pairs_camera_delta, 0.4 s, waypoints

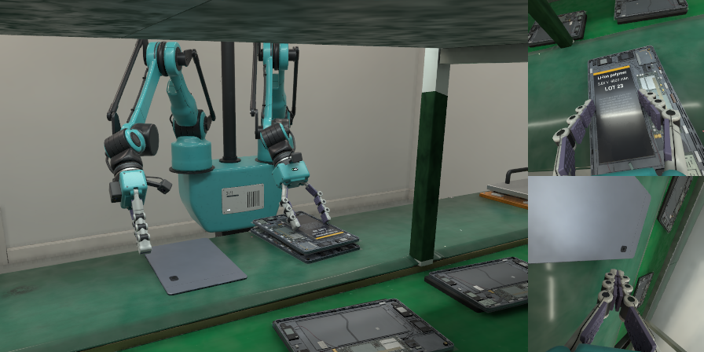R -247 143 919, 32 83 -46, 31 -55 -78, 0. L 118 112 1128, 35 85 -39, -86 13 -49, 81. Camera 403, 0 -97 -22

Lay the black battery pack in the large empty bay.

R: position x=+0 y=+0 z=+0 rotation rx=-0.1 ry=+0.0 rz=+0.0 | L: position x=+0 y=+0 z=+0 grip=+10
